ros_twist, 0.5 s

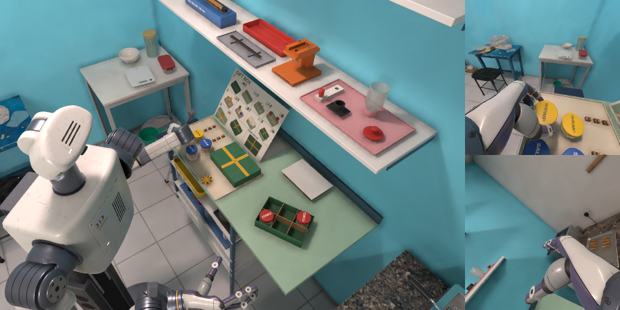R 500 -82 429, 50 86 3, 86 -50 8, 96, tips 15 -12 123, 21 106 124, 4 106 125, -13 107 122, -28 104 102. L 82 685 117, 15 59 -80, 96 -26 -1, 34, tips 15 -12 125, 15 -79 125, 6 -44 63, -10 -41 56, -22 -41 52. Camera 562 -422 1248, -14 66 -74, 98 22 1

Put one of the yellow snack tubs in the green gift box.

right_twist: {linear: {x: 0.000, y: 0.000, z: 0.000}, angular: {x: 0.00, y: 0.00, z: 0.00}}
right_gripper: {position: 0.096}
right_thumb: {thumb_x: 0.000, thumb_y: 0.000, thumb_z: 0.000}
right_index: {index_x: 0.000, index_y: 0.000, index_z: 0.000}
right_middle: {middle_x: 0.000, middle_y: 0.000, middle_z: 0.000}
right_ring: {ring_x: 0.000, ring_y: 0.000, ring_z: 0.000}
right_little: {little_x: 0.000, little_y: 0.000, little_z: 0.000}
left_twist: {linear: {x: 0.176, y: -0.095, z: 0.094}, angular: {x: -0.01, y: -0.01, z: -0.45}}
left_gripper: {position: 0.020}
left_thumb: {thumb_x: 0.000, thumb_y: 0.000, thumb_z: 0.000}
left_index: {index_x: 0.000, index_y: 0.000, index_z: 0.000}
left_middle: {middle_x: 0.000, middle_y: -0.002, middle_z: -0.002}
left_ring: {ring_x: -0.001, ring_y: -0.003, ring_z: -0.001}
left_little: {little_x: -0.001, little_y: -0.002, little_z: -0.001}
